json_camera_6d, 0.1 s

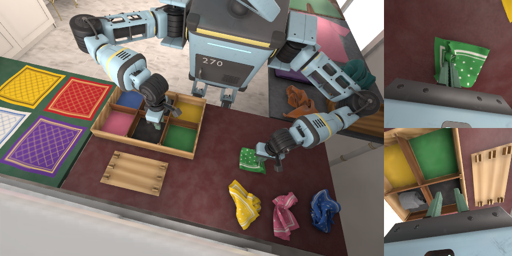R -137 -21 727, -8 51 86, -23 83 -51, 30. L 326 152 830, -8 51 85, -97 -23 4, 2. Base. Camera 793, 9 -51 -86
{"right": {"position": [-0.137, -0.021, 0.727], "rotation": [0.971, 0.235, -0.050, -0.227, 0.827, -0.514], "gripper": 0.030}, "left": {"position": [0.326, 0.152, 0.830], "rotation": [-0.213, 0.829, -0.518, -0.974, -0.225, 0.040], "gripper": 0.002}, "base": [0.000, 0.000, 0.000]}

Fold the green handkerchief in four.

{"right": {"position": [-0.136, -0.021, 0.726], "rotation": [0.971, 0.235, -0.050, -0.227, 0.827, -0.514], "gripper": 0.030}, "left": {"position": [0.326, 0.153, 0.831], "rotation": [-0.213, 0.829, -0.518, -0.974, -0.225, 0.040], "gripper": 0.003}, "base": [0.000, 0.000, 0.000]}
